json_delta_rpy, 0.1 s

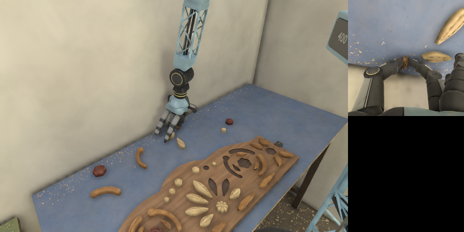R 591 -402 25, 11 -3 -99, 44 90 2, 11, tips 0 -20 176, 30 121 160, 0 15 178, -30 121 160. Base. Camera 404 424 661, 19 -80 -56, -98 -21 -4

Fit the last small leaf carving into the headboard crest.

{"arm": {"position": {"x": 0.3, "y": -0.8, "z": 12.0}, "grip": 0.00, "index": {"index_x": 0.0, "index_y": -2.7, "index_z": 1.2}, "ring": {"ring_x": 0.0, "ring_y": -1.6, "ring_z": 1.1}}}
